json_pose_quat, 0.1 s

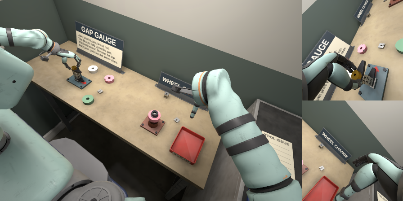R 485 -280 1094, 0 0 -100, 100 0 0, 81, tips 13 -10 103, 18 89 104, 3 90 105. L 458 392 933, 0 0 -100, -89 46 0, 29, tips 13 -20 104, 18 -59 105, 3 -62 105. Base. Camera 111 -298 1507, 55 30 -78, 56 -83 8
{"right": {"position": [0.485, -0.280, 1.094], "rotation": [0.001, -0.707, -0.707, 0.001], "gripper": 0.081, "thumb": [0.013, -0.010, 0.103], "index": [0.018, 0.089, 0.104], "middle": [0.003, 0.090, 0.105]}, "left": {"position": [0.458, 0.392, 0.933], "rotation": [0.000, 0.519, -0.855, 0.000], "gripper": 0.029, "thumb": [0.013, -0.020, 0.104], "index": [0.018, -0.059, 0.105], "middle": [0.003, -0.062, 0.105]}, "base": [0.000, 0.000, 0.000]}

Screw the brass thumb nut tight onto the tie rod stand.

{"right": {"position": [0.485, -0.279, 1.094]}, "left": {"position": [0.458, 0.393, 0.932], "rotation": [0.001, 0.518, -0.856, 0.000], "gripper": 0.028, "thumb": [0.013, -0.021, 0.104], "middle": [0.003, -0.061, 0.104]}}
